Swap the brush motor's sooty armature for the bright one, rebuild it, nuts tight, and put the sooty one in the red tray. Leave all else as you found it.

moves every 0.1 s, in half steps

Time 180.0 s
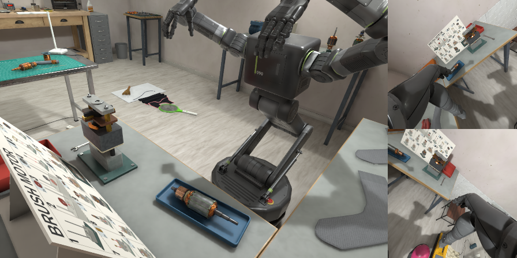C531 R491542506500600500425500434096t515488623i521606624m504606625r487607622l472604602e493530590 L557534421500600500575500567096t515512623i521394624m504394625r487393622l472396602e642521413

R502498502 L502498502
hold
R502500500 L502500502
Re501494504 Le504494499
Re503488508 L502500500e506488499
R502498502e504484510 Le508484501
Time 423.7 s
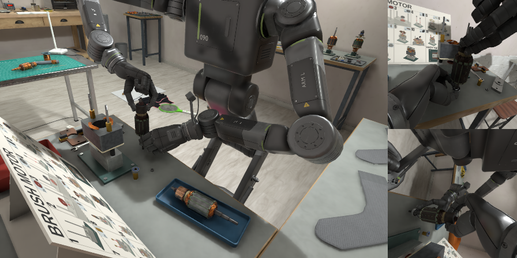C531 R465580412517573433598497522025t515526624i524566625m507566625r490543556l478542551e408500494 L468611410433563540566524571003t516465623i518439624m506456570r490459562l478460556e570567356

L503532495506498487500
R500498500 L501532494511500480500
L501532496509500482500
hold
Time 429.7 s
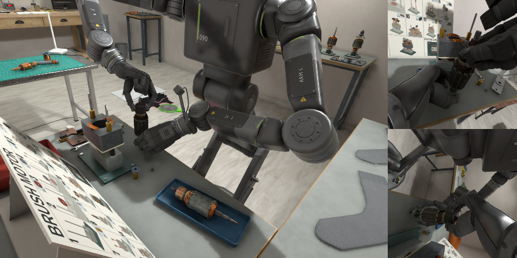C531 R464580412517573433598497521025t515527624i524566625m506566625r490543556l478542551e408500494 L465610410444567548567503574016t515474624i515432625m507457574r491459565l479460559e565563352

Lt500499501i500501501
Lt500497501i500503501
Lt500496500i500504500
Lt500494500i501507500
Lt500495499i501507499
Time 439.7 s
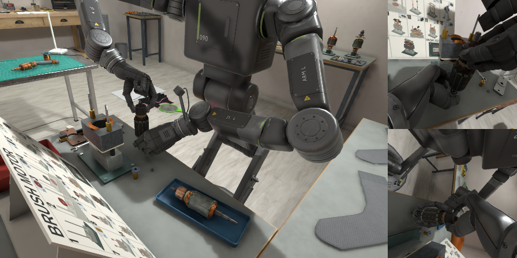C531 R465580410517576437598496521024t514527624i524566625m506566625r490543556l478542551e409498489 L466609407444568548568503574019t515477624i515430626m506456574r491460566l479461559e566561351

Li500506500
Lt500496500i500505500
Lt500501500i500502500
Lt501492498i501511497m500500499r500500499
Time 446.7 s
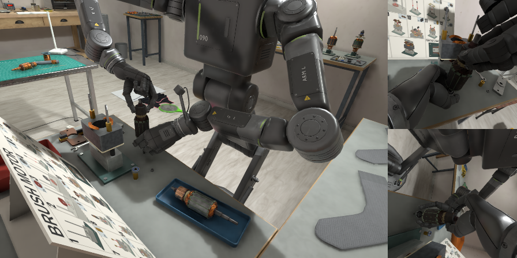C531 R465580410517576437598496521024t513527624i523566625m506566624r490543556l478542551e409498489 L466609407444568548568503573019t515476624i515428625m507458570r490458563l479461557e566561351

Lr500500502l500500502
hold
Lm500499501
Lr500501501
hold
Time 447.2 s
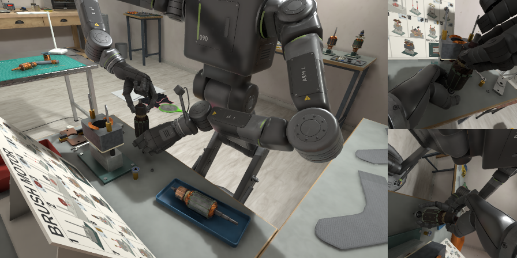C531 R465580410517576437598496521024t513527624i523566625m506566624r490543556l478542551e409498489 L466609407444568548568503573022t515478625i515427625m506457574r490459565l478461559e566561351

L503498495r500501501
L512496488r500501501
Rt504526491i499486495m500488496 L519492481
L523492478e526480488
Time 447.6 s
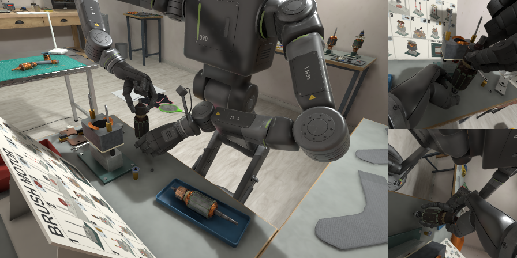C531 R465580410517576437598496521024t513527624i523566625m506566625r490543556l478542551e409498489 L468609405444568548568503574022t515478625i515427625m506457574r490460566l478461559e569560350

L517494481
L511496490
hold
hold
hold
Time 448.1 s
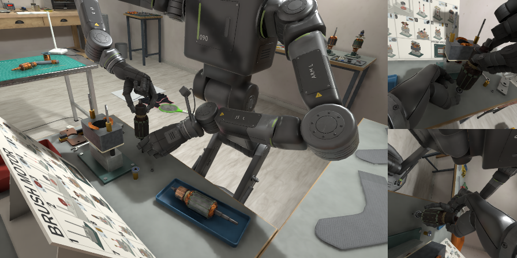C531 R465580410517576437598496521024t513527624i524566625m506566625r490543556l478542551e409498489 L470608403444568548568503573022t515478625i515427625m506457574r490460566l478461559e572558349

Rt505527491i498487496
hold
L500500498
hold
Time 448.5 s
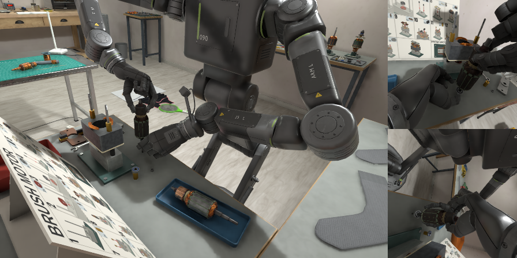C531 R465580410516576437598496521024t513527624i524566625m506566625r490543556l478542551e409498489 L470608403444568548568503573022t515478625i515427625m506457574r490460566l478461559e572558349

L500500500
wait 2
R500498500
R500494500t506527491
R502490500
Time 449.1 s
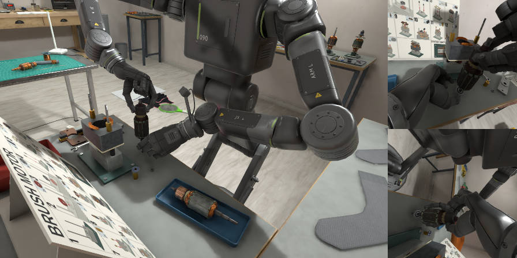C531 R465580409516576437598496521024t514527624i524566625m506566625r490543556l478542551e409498489 L470608403444568548568503573022t515478625i515427625m506457574r490460566l478461559e572558349

R502488502
hold
hold
Rt500527490
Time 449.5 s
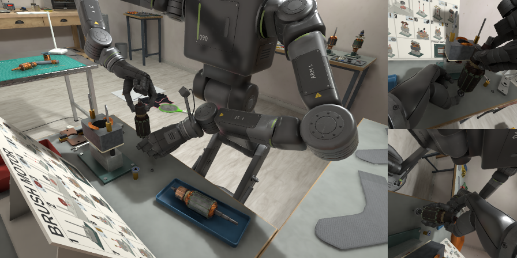C531 R465579409516576437598496521024t518527625i524567625m506565625r490543556l478542551e409497490 L470608403444568548568503573022t515478625i515427625m506457574r490460566l478461559e572558349

hold
hold
hold
hold
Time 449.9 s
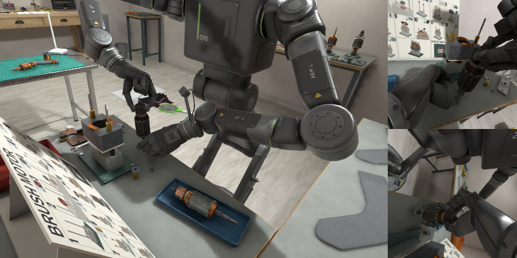C531 R465579409517576437598496521024t517527624i524567625m506566625r490543556l478542551e409497490 L470608403444568548568503573022t515478625i515427625m506457574r490460566l478461559e572558349

hold
Rt500526491
hold
hold
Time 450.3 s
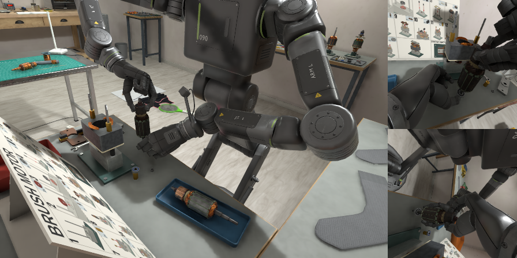C531 R465579409517576437598496521024t517527624i524567625m506566625r490543556l478542551e409497490 L470608403444568548568503573022t515478625i515427625m506457574r490460566l478461559e572558349

R505496503501500504500
R507498503499500506500
R507500503
R505502503500500502500t499526491
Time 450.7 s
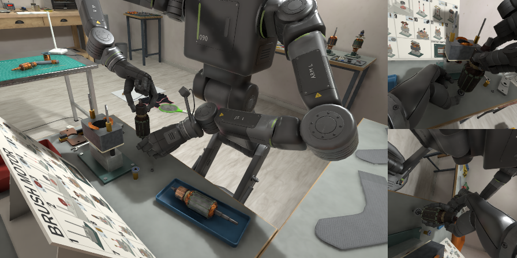C531 R465580410514576437598499521024t517527624i524567625m506566625r490543556l478542551e409496489 L470608403444568548568503573022t515478625i515427625m506457574r490460566l478461559e572558349

R503502504500500502500
R503504504
hold
hold
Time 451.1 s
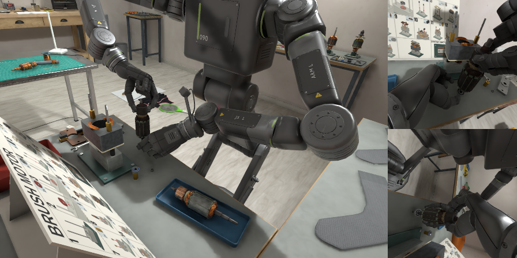C531 R466580410514576437598500521024t514527624i524567625m506566625r490543556l478542551e409496489 L470608403444568548568503573022t515478625i515427625m506457574r490460566l478461559e572558349

hold
R500502500
hold
hold
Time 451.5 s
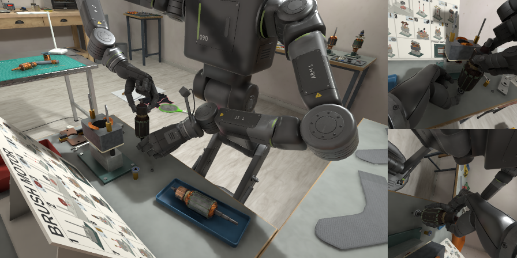C531 R466580410514576437598500521024t513527624i524567625m506566625r490543556l478542551e409496488 L470608403444568548568503573022t515478625i515427625m506457574r490460566l478461559e572558349

hold
L492502511502500498500t500496500i500503501
L483506521
L480506525502500498500i500504500
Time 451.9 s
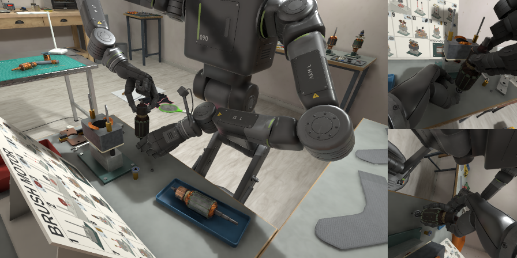C531 R466580410514576437598500521024t513527624i524566625m506567625r490543556l478542551e409496488 L468609405445568549568502573018t515476625i515429626m506457574r490460566l478461559e569559350

L483504521t500495499i500504499
Rt504525491m500487494 L490500512t501489498i501510498m500500498r500500498l501500498
Lt500498499i500503499m500499500r500499500l501500500
Lt500494499i500507499m500500499r500500498l501500499
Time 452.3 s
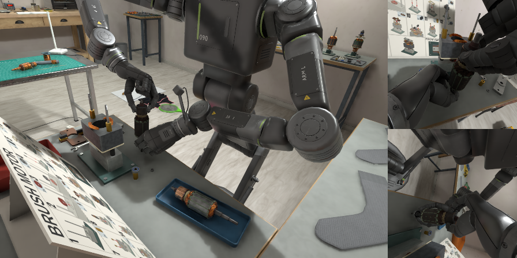C531 R466580410514576437598500521024t513527624i524566625m506566625r490543556l478542551e409496488 L466610408445568549568501573008t515469623i516435624m506457573r490460565l479461558e566561351

Lt499506501i499496501m500500501r500500501l500500501
Lm500500501l500500501
Lt500499501i500501501
hold
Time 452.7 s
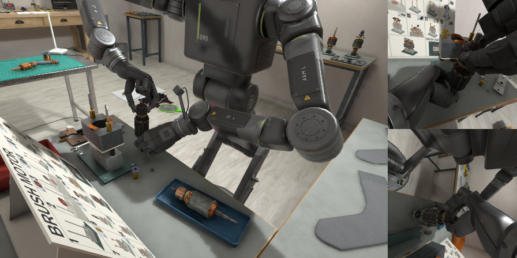C531 R466580410514576437598500521024t513527624i524566625m506566625r490543556l478542551e409496488 L466609407445568549568501573012t515472624i515434625m506456574r490460566l479461559e566561351

Rt505526491
hold
Lt500493498i500508498m500500499r500500499l500500499
Lt501490497i501510497m500500497r500500497l500500497
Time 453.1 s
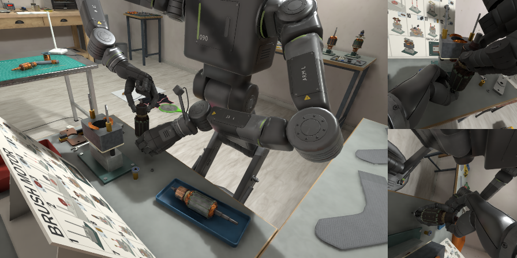C531 R466580410514576437598500521024t514527624i524566625m506566625r490543556l478542551e409496488 L466609407445568549568501573004t515466624i516438625m506456574r490460566l479461559e566561351

Lt501490497i502510497
Lt501491497i502509497m500500497r500500497l501500497
Lt501490497i502510497m500500497r500500497l501499498
Lt500489496i501512496m500500497l501499498
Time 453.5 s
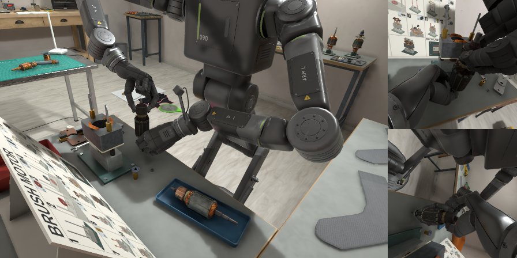C531 R466580410514576437598500521024t514527624i524566625m506566625r490543556l478542551e409496488 L466610407445568549568501574000t516464623i517441625m506456570r490460562l479460555e566561351

Lt500488496i501513495m500500497r500500497l500499498
Lt501487496m500500497l500500498
Lt502486495i503514494m500500497r500499497l500500498
Li503514495m500500497l500499498
Li502514495m500500497r500499498
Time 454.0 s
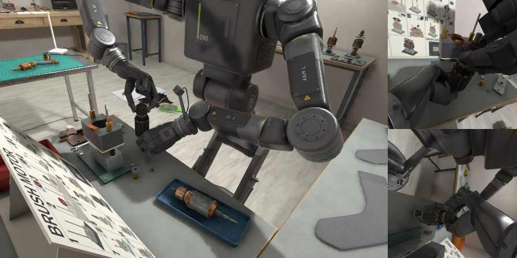C531 R466580410514576437598500521024t514527624i524566625m506566625r490543556l478542551e409496488 L466610407445568549568501574000t516464623i517441625m506456565r490459558l479460553e566561351

Ll500499499
L502504500498500502500m500499498r499499499l500499499
L502510500497500505500
L504512499495500505500t501488496i502513495r500499499e503510506
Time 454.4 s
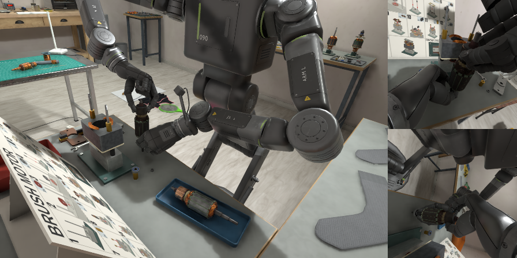C531 R465580410514576437598500521024t514527624i524566625m506566625r490543556l478542551e409496488 L466609407444567548568504573000t516463623i516441625m506455563r490458557l478458551e567562352

L504516499495500505500e503510506
L504518499494500503500t500489496i502512496r500499499
L504520499494498503500t500488496
Li502513496
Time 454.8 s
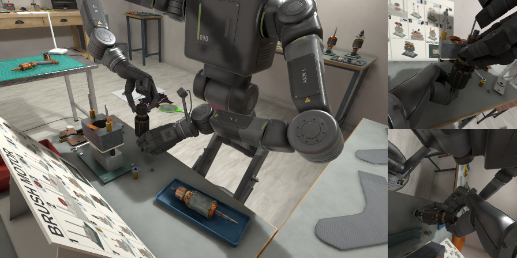C531 R466580410514576437598500521024t514527624i524566625m506566625r490543556l478542551e409496488 L466610407441566546568509573000t518463623i516441625m506455563r490458556l478458551e568563353

R500502500
hold
L502518498499500496500t498490497i501511496
Lt497492498i500509497
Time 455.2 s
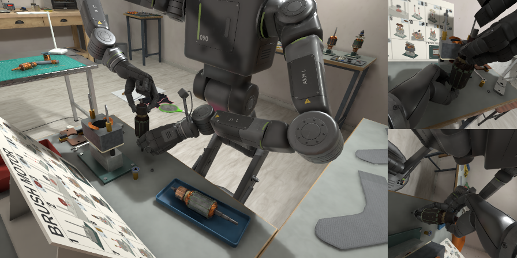C531 R466580410514576437598500521024t514527624i524566625m506566625r490543556l478542551e409496488 L466610408440566545567511573000t519463623i517441625m506455563r490457556l478458551e568564353

Lt497494498i500507497
Rt506527491
L504520497497498496500t497496499i500505498
L504520499496498499500t497494498i501508497
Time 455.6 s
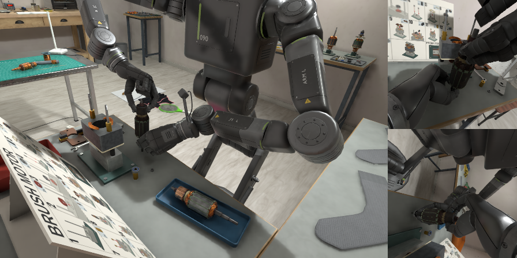C531 R466580410514576437598500521024t514527624i524566625m506566625r490543556l478542551e409496488 L466610407440566545567511573000t519463623i516440625m506455563r490457556l478458551e568564353

L504524499496500501500t498488496i502514495m500500501
L504526497494500501500t498484494i503518493
Lt497483493i502520492
L504524497498498498500
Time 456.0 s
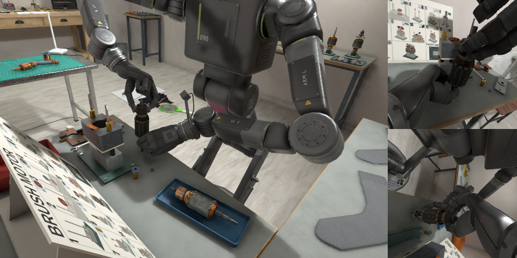C531 R466580410513576437598500521024t514527624i524566625m506566625r490543556l478542551e409496488 L466611407438566543567516572000t522461623i518440625m506455563r490457556l478458551e569565354

Lt496484494m500500499
L502522498t496485494i503519492
hold
Lt495487495i503518493
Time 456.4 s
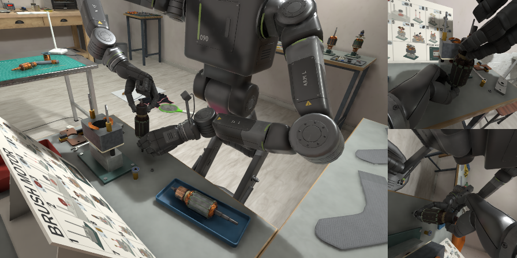C531 R466580410513576437598500521024t515527624i524566625m506566625r490543556l478542551e409496488 L466611407437565543567517572000t522460622i516440625m507455563r490457556l478458551e570566354

hold
Lt495488496i503517494
L502526498497498496500
L502530500496498499500
hold
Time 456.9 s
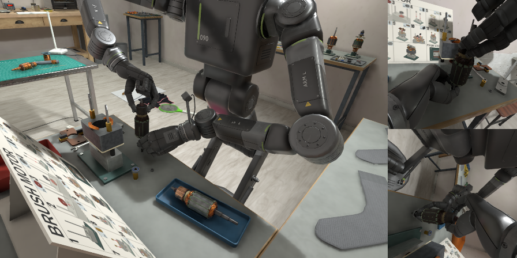C531 R466580410513576437598500521024t515527624i524566625m506566625r490543556l478542551e409496488 L466611407436565542566519572000t524459622i516439625m506455563r490457556l478458551e570566355

L502528498t494490496i502516494
L502526498499500494500t493491497
Lt493492497i502515494
hold
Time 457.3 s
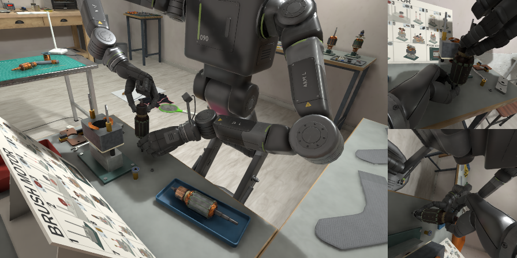C531 R466580410513576437598501521024t515527624i524566625m506566625r490543556l478542551e409496488 L467612407436565542567519572000t525459622i517439625m506455563r490457556l478458551e570567355

hold
Lt493488496i502520493
L499522496501498494500t494483493i503524490
L499522496503498491500t494482492i504526489
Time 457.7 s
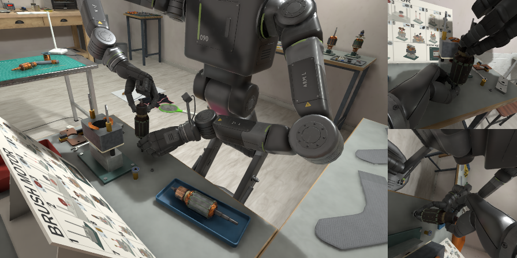C531 R466580410513576437598501521024t515527624i524566625m506566625r490543556l478542551e409496488 L467612407437565542567519572000t525458622i517439625m506455562r490457556l478458551e570567355

L499522496505498491500t493484493i503524490
L499522496506500489500t493486494i502522491
L499522496506500489500t492488496i501521492
L499518496506500489500t493489496i498519492
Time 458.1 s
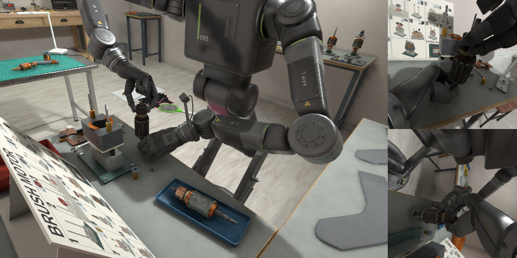C531 R465580410513576437598500521024t515527624i524566625m506566624r490543556l478542551e409496488 L466614407440566544567513573000t522459622i516440625m506455562r490457556l478458551e569566355

L501516496507498491500t494490497i503517494
L504506497507498493500t496492497i502512496
L504504497505498493500t498495498i501508497
L504500497503500495500t500499500i500503499
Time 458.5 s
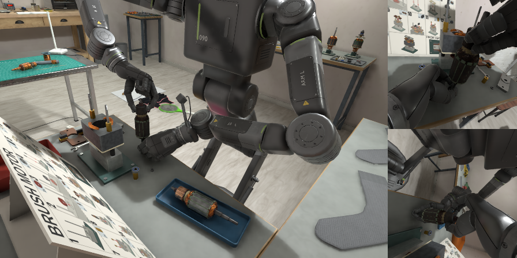C531 R465580410514576437598500521024t515527624i524566625m506566624r490543556l478542551e409496489 L466615407442567546567507574000t518458622i516443624m506455562r490457556l478458551e569566354

Ri498486495m500489496 L504500497t501501501i500501500m500500501
Lt500503501i500499500m500500502r500500501l501501501
Lt499501500m500501503r500501502l501501502
Lt497502500i500501500m500501504r500501503l501501503
Lt497506501i499498501m500501509r500502508l501502507
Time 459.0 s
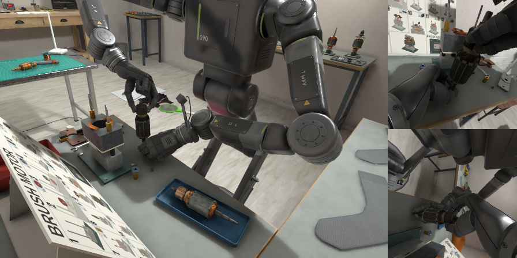C531 R466580410514576437598500521024t516526624i524566624m507565624r490543556l478542551e409496489 L467615407443567547568506574000t517460623i516443624m507456565r490458558l479459553e569565354

Lt498509501i499494501
Lt498516502i499489501
Lt498517501i499490500m500500502r500500502l500500502
Lt499510500m500500502
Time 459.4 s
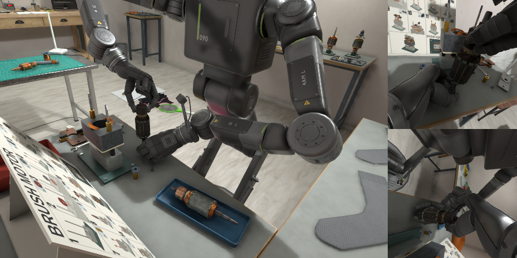C531 R466580410514576437598500521024t516526624i524566624m507566624r490543556l478542551e409496489 L467615407443567547568506573015t515475625i515433625m507456573r490460565l479461559e569565354

Lt500502500i500497500r500500501
hold
hold
hold
L500498500
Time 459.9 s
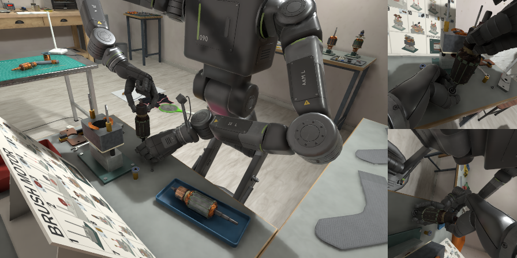C531 R466580410514576437598500521024t516526624i524566624m507566624r490543556l478542551e409496489 L467615407443567547568506573019t515477625i515430625m507456575r490460566l479461560e569565354

L497488496501500496500t500499500e486484488
L499478494502500489500
L506470487504500489500
L517470479505500491500
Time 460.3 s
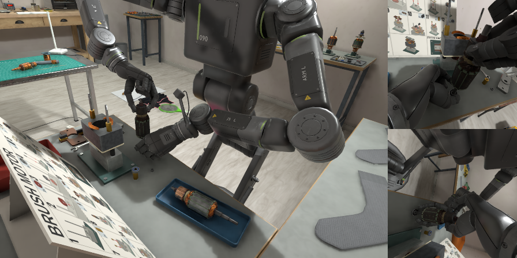C531 R465580410514576437598500521024t516526624i524566624m507566624r490543556l478542551e409496489 L467612405447569548568501574018t515476625i515430625m507456575r490460566l479461560e566561351

L530468469504500497500
L537466466504500501500
L539470467
Rt503527491 L532474473503500504500e543468487
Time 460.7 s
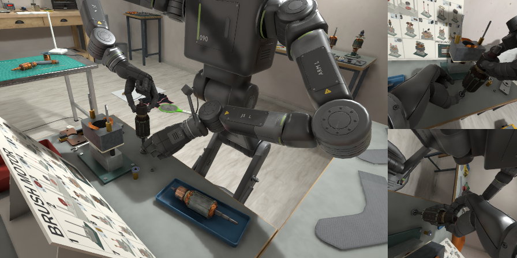C531 R466580410514576437598500521024t516526624i524566624m507566624r490543556l478542551e409496489 L474606399446568550567499574018t515476625i515430625m507456575r490460566l479461560e575554347

L518484483
hold
L500498500
hold
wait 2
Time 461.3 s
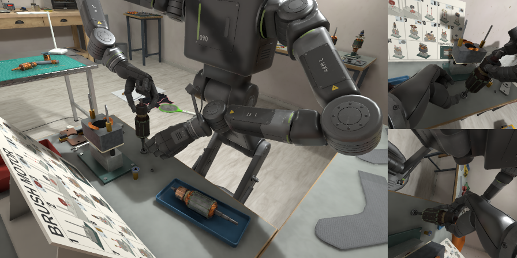C531 R466580410514576437598500521024t515527624i524566624m507566624r490543556l478542551e409496489 L475604398446567550568500574018t515476625i515430625m507456575r490460566l479461560e578552346

hold
R500488500 L511484490494504499500
R500472500502502500500 L523466478488506498500
R498446500502508500500 L538442461481510497500
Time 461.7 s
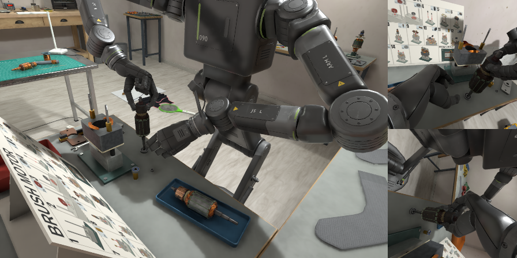C531 R465577410513577438598499520025t517527624i524566624m507566625r490543556l478542551e410495489 L478600395448571548569503572018t515476625i515430625m507456575r490460566l479461560e580548345

R493430505504516499500 L549428452475514496500
R473428522506532499500e513452571 L556416447471516495500
R454438544506544499500e514472603 L558412446469518495500
R435458561504550499500e515494631 L556414447469518495500
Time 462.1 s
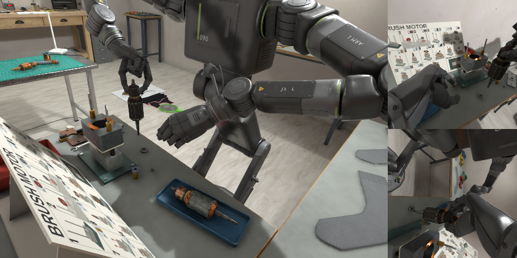C531 R458565415500579439600499498024t517527624i524567624m507566625r490543556l478542551e412486501 L489585383455581538577514562018t515476625i515430625m507456575r490460566l479461560e593531342

R426478570500550500500e519526643 L552418447469516495500
R418492570500550500500t500527491m499489496e523560646 L552420445471516495500
R411494563500554500500e531584647 L555418437471516495500
R402494534500550500500e526576603 L554420431475516496500
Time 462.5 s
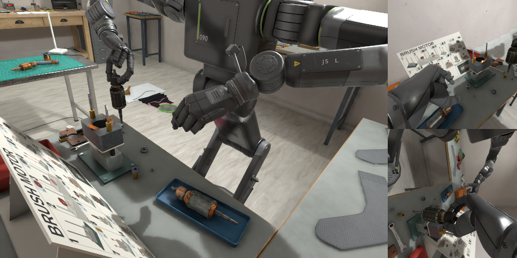C531 R441564427479579442593498464024t516527624i524567624m506566625r490543556l478542551e416496530 L500569371461589525584522550018t515476625i515430625m507456575r490460566l479461560e611516348

R395494501500546500500e513550546 L553424425475514496500
R395494462502536502500e490520489 L550426419477512496500
R404496434502526502500e474506449 L548428418477512496500
R412494415500518500500e466502424 L550426417477514496500
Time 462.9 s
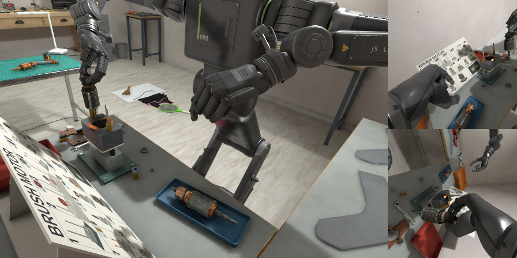C531 R421564420467580449583499444024t516527624i524567624m506566625r490543556l478542551e416503532 L510555356465593514588527540018t515476625i515430625m507456575r490460566l479461560e625516360

R417496410500514500500e467500418 L550428419477514496500
R419496410498514500500e471494409 L550428421477514498500
R421494411498512502500e476496413 L551428423477514498500
R421492413498512502500e481496408 L549428425479514495500
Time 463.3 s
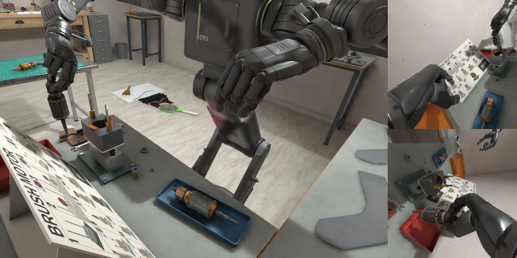C531 R405564403463580452578499437024t516527624i524567624m506566625r490543556l478542551e410502515 L520541339468595503591530527018t515476625i515430625m507456575r490460566l479461560e631518365

R419494412498512502500e485502405 L547432428479512495500
R419496414498512500500e490510409 L539444441483510497500
R424496417498510500500e492522412 L530456457486508498500
R427500422500508502500 L517476477
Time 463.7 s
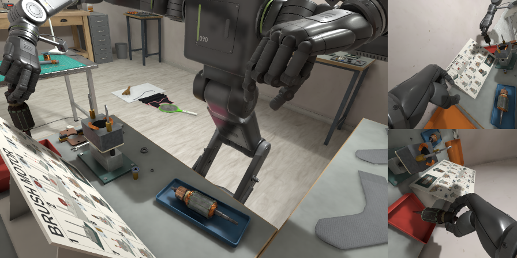C531 R390565386460580455573498431024t516527624i524567624m506566625r490543556l478542551e407505497 L527531328470595494593531518018t515476625i515430625m507456575r490460566l479461560e630519365

R430504426 L507488493
R432508430498502502500
R437508433
R447506444
